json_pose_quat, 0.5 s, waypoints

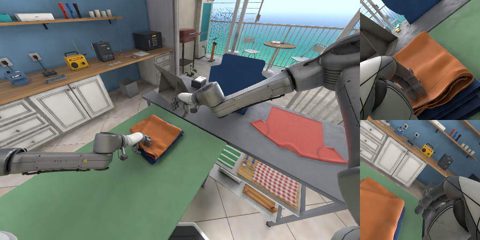R 642 -4 222, 18 19 -97, 67 69 26, 50, tips 13 18 134, 25 84 136, 7 84 135, -11 84 131. L 525 198 52, 9 -7 -99, -78 61 -11, 46, tips 14 -20 134, 24 -82 135, 6 -82 135, -12 -82 131. Base. Camera 138 0 637, 73 -1 -69, -2 -100 0
{"right": {"position": [0.642, -0.004, 0.222], "rotation": [0.049, 0.372, 0.919, 0.121], "gripper": 0.050, "thumb": [0.013, 0.018, 0.134], "index": [0.025, 0.084, 0.136], "middle": [0.007, 0.084, 0.135], "ring": [-0.011, 0.084, 0.131]}, "left": {"position": [0.525, 0.198, 0.052], "rotation": [0.024, -0.437, 0.897, -0.052], "gripper": 0.046, "thumb": [0.014, -0.020, 0.134], "index": [0.024, -0.082, 0.135], "middle": [0.006, -0.082, 0.135], "ring": [-0.012, -0.082, 0.131]}, "base": [0.000, 0.000, 0.000]}

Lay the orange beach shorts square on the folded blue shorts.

{"right": {"ring": [-0.011, 0.083, 0.131]}, "left": {"position": [0.519, 0.202, 0.056], "rotation": [0.019, -0.438, 0.898, -0.042], "gripper": 0.045, "thumb": [0.013, -0.020, 0.134], "index": [0.024, -0.081, 0.135], "ring": [-0.012, -0.081, 0.131]}}
